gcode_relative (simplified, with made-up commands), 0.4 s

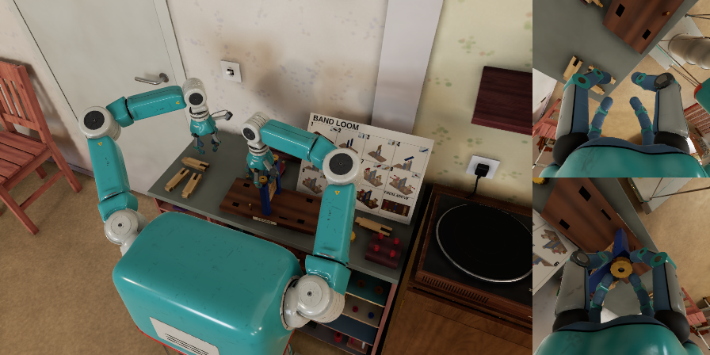R 421 41 205, 0 0 -100, -9 100 0, 36, tips 0 -25 123, 25 0 123, 0 25 123, -25 0 123. L 452 254 257, 0 0 -100, -14 -99 0, 42, tips 0 27 123, 27 0 123, 0 -28 123, -28 0 123. Base. Camera -346 -400 1125, 61 34 -72, 41 -91 -8

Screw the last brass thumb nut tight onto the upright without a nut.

T1 G91 G1 X-0.4 Y-0.1 Z0.3 A-0.3 B-0.2 C1.5 S31.6
T1 M100 (thumb) 0.0 3.8 0.0
T1 M100 (index) -4.3 0.0 0.0
T1 M100 (middle) 0.0 -3.7 0.0
T1 M100 (ring) 4.1 0.0 0.1
T2 G91 G1 X0.0 Y0.0 Z0.0 A0.0 B0.0 C0.0 S41.9
